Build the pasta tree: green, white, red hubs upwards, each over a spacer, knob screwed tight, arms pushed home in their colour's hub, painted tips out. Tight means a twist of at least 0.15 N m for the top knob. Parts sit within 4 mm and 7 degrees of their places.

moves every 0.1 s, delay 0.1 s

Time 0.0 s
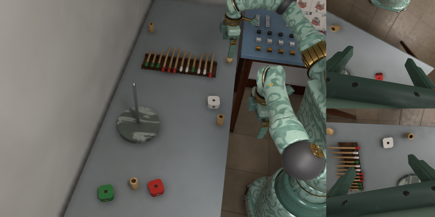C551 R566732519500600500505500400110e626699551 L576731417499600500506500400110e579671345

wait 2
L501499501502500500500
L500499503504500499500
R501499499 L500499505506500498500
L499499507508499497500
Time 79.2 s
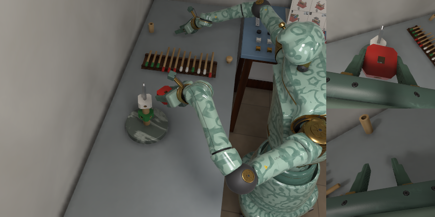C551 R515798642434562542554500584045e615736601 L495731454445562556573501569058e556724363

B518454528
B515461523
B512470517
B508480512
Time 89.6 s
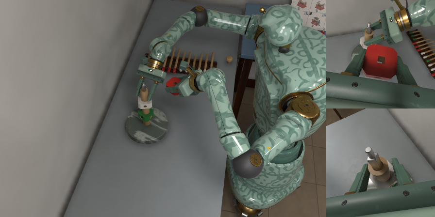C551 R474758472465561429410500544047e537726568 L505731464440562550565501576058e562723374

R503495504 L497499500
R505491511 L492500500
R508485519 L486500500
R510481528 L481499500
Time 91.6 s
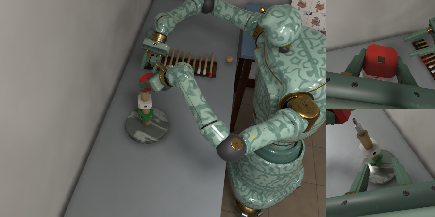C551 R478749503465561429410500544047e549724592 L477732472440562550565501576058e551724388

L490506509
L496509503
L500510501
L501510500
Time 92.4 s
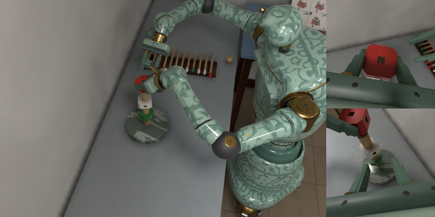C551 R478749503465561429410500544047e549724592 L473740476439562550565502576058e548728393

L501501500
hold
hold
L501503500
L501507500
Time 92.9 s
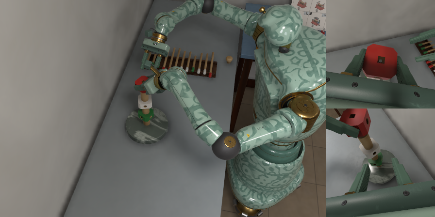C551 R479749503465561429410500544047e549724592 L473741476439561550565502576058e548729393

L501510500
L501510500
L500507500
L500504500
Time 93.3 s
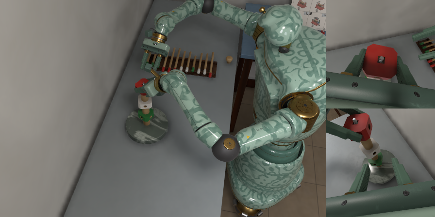C551 R478749503465561429410500544047e549724592 L473745476439562550565502576058e549732393

hold
hold
L501500500500499500516
hold
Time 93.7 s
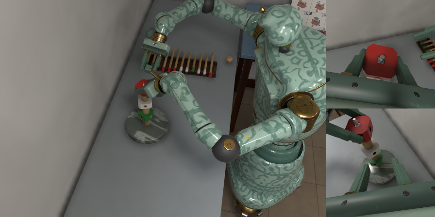C551 R479749503465561429410500544047e549724592 L473746476439561550565502576058e549732393

L500500500500500500500
hold
L501498499
L504495497
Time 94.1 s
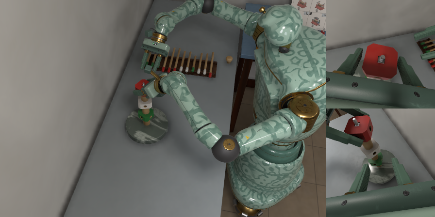C551 R479749503465561429410500544047e549724592 L473747476439561550564501577074e549732393

L509491494
L517484488
L525477483500499499490
L533475486501496494500
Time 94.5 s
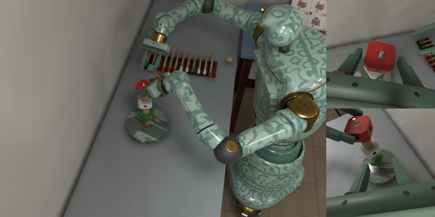C551 R478749503465561429410500544047e549724592 L477743473439561550564502577074e551731389

L538479495503493488500
L532493514504488483500
L524511530504483478500
L517531536503481476500
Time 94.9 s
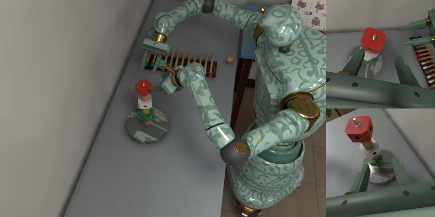C551 R479749503465561429410500544047e549724592 L491735471444568546554489583064e553723386

L514545533502480477500
L513551527502479479500
L513550522501480481500
L511539516500485486500
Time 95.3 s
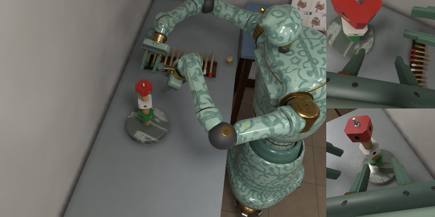C551 R479749503465561429410500544047e549724592 L498753486458584534519471594064e545726401

L507524510500490492500
L504510504500495497500
hold
L501499500500500500500
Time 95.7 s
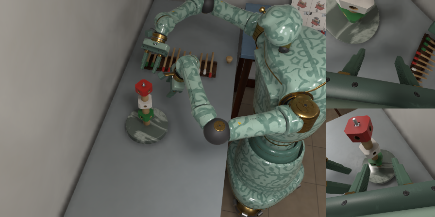C551 R479749503465561429410500544047e549724592 L501766491466590528498470595064e543730408

hold
hold
B499500494
B498501484
B496502472
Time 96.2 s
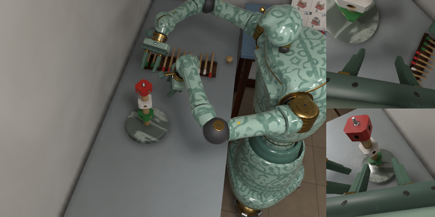C551 R479749505464561429411500545047e549724593 L501766492466590528499470595064e543730409

B494502462
B493503452
B492503444
B492504437
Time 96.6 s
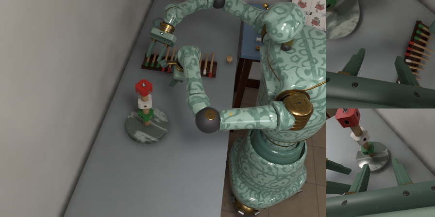C551 R485749525455561435417500556047e564724602 L506766510470590532512470595064e537730420

B491504431
B490504426
B489504424
B489505424
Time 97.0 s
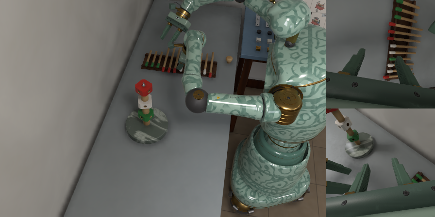C551 R501749558442561446432500573047e594724614 L518766538478590538532470590064e529730443

B489505426
B490504428
B491504432
B492504439
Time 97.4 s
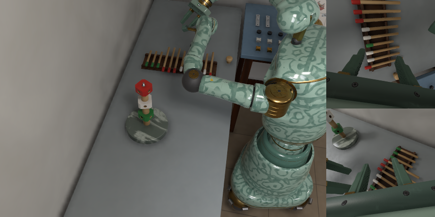C551 R526749586431561460450500587047e629724621 L537766563487590542552470580064e526730469

B493503447
B494502456
B495502466
B496501476
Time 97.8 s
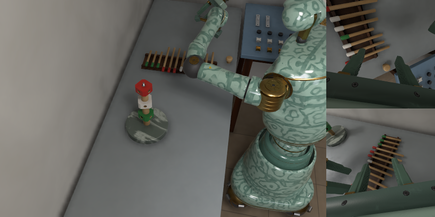C551 R545749602426561471464500593047e655724620 L553766578494590543564470571064e528730488

B498500487
hold
hold
hold
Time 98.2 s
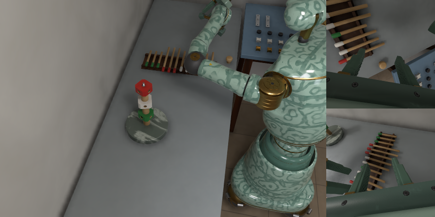C551 R550749606425561474467500594047e662724619 L557766581495590544566470569064e529730493

hold
hold
hold
R502499502 L505505500498497498500
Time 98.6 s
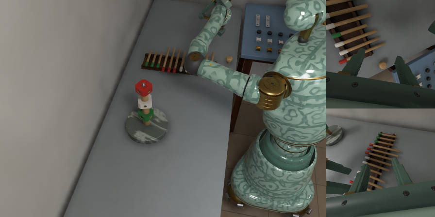C551 R550749605425561474467500594047e662724619 L557766581495590544566470569064e529730493

R505499505 L512511502495492496500
R510500510 L522521504491485494500
R514499515 L530530505488478491500
R518499519 L536535506485474491500
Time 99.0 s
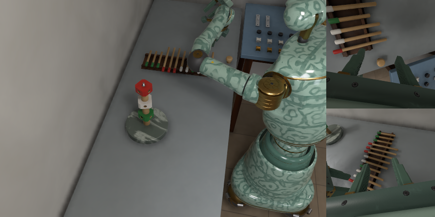C551 R553749609425561474467500594047e664724620 L564773582496594533550473582064e533732498

R520499521 L538538506484472492500
R519499520 L538536506485472494500
R515499516 L534532505486475496500
R510499511 L525523504490482497500
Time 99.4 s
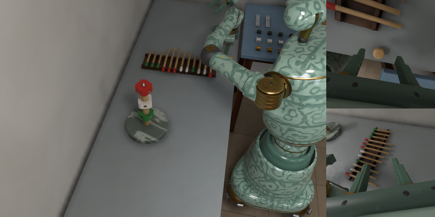C551 R561749618425561474467500594047e672725620 L580789585498600509509491599064e548738514

R506500507 L515513502494489498500
L506505500
L502501500500499500500
hold
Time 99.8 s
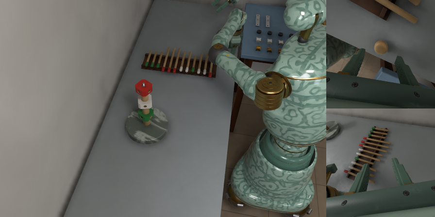C551 R563749620425561474467500594047e674726621 L586795586499600500494500600064e557741519

R501499499
L500501499
L500509499
L500519500
L500527500
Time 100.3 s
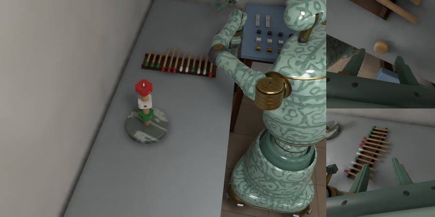C551 R563749620425561474467500594047e674726621 L586797586499600501494499600064e557742519

L500531500
L500523500
L501512499
L501504499
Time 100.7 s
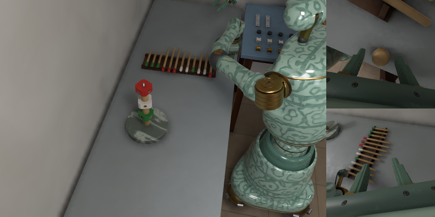C551 R563749620425561474467500594047e674726621 L586809586499600500494500600064e559749519

L500501499
hold
L500499500500500500460
L501499500500500500460
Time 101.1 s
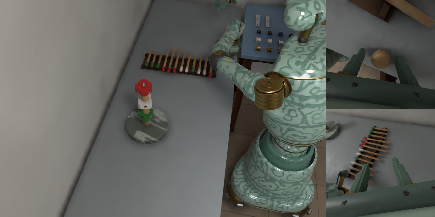C551 R563749620425561474467500594047e674726621 L586810586499600500494499600064e559750519

L501499500500500500460
L500500499500500500490
L500499499500500500490
L500499499500500500490
hold
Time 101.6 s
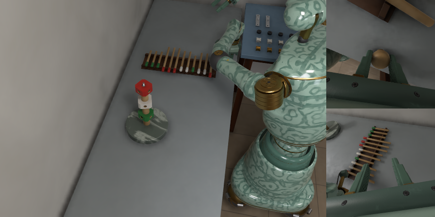C551 R563749620425561474467500594047e674726621 L586810586499600500494500600034e559750519

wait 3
L500496500
L500489500
L498477497500498500500
L494467492500495500500
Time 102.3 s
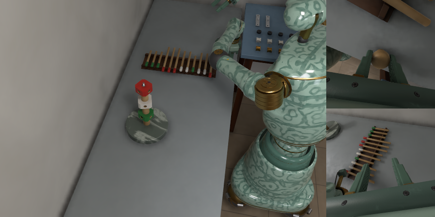C551 R563749620425561474467500594047e674726621 L586807586499600500494500600034e559749519

L484465482499489500500
L473466472499482500500e466488478
L465469464500476500500
L461472459499473500500
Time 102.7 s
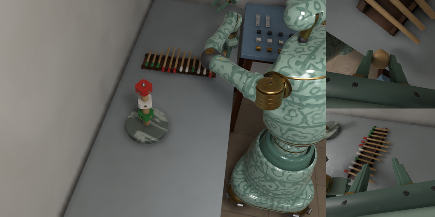C551 R563749620425561474467500594047e674726621 L577792577499600501473499596034e548742513

L460473457499472500500
L460473458499471500500
L459473458499472500500
L459473457499472500500
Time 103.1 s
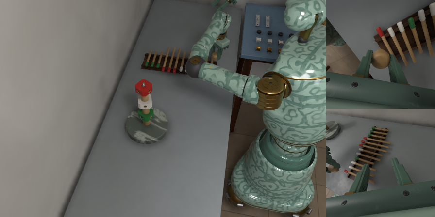C551 R563749620425561474467500594047e674726621 L559780558499600501435499576034e531738496

L460473457499471500500
L460473458499472500500
L460473458499472500500
L459473458499472500500
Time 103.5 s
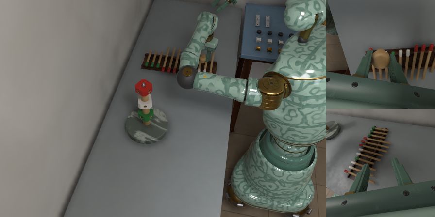C551 R563749620425561474467500594047e674726621 L541768540499600501409499542034e521733476

L459473458499471500500
L459473458499471500500
L459473457500472500500e500479457
L460473457500472500500e503477459
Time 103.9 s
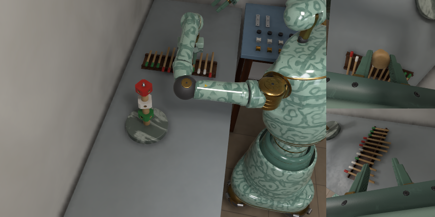C551 R563749620425561474467500594047e674726621 L523756522500600500400500500034e518727456

L460473458499472500500e506479463
L460473459499472500500e507480470
L460473458500472500500e508480473
Re500499500 L459473458500472501500e510478476
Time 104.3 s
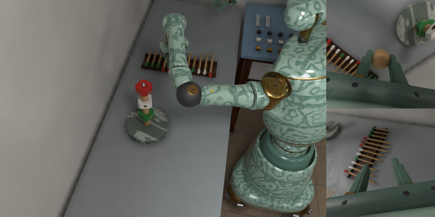C551 R563749620425561474467500594047e674726621 L505744503500600501409501458034e520717439

L459472458499472501500e512474481
L460473458499472500500e511474488
L461474459499472501500e510476493
L464476462499474501500e508480499
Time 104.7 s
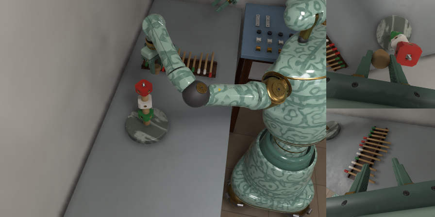C551 R563749620425561474467500594047e674726621 L487732485501600501435501424034e524707431

L473481471499481501500e506484503
L482488482499488501500e503490505
L491494492e502495503
hold
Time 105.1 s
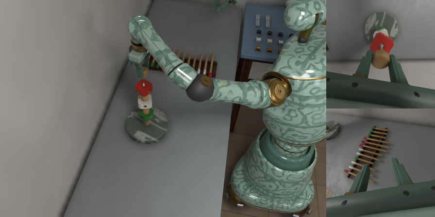C551 R563749620425561474467500594047e674726621 L477725474500600501457501410034e527700431

L500499499
hold
L500500500500499500500
L501505500
L501510500
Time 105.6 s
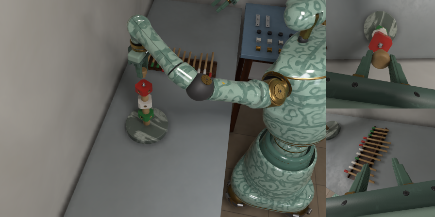C551 R563749620425561474467500594047e674726620 L476725474500600500457500410034e527700431

L500515499
L500517499
L501515500
L501511500
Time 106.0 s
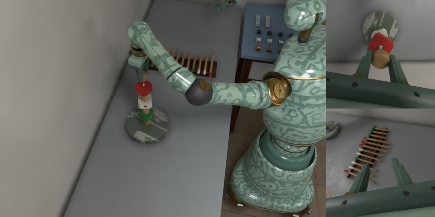C551 R563749620425561474467500594047e674726620 L476732473500600500457500410034e526704429

L501509499
L501509499
L500507500
L500504500
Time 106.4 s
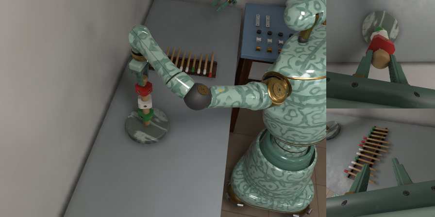C551 R563749620425561474467500594047e674726620 L476737473500600500457500410034e525707427

L501502499
hold
hold
L500501499500512500506
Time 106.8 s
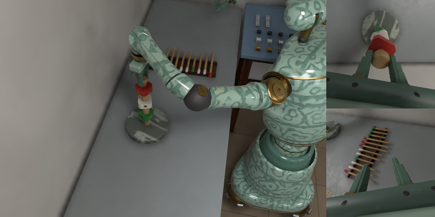C551 R563749620425561474467500594047e674726620 L476738474500600500457500410034e525708427

L500500499500526500500
L500500499500539500500
L500500499500550500500
L500500499500555500500
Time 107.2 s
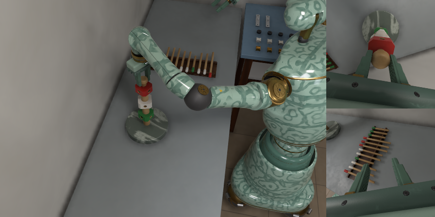C551 R563749620425561474467500594047e674726620 L476738474500600500421500438035e526707427

L500500498500555500500
L500500498500555500500
L499500498500555500500
L499500499500555500500
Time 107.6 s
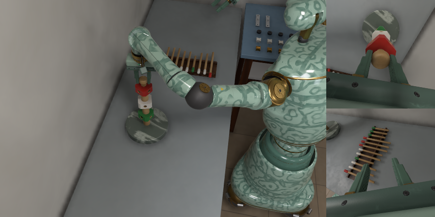C551 R563749620425561474467500594047e674726621 L476738474500600500402500519035e527705427

L499500499500555500500
L499500499500556500500
L499500499500555500500
L499500499500555501500
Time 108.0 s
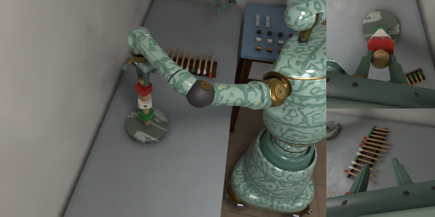C551 R564749620425561474467500594047e674726620 L476738474500600501450500586035e527703427

L498500499500555501500
L498500500500555501500e498504501
L499500500500555501500
L499500500500556500500
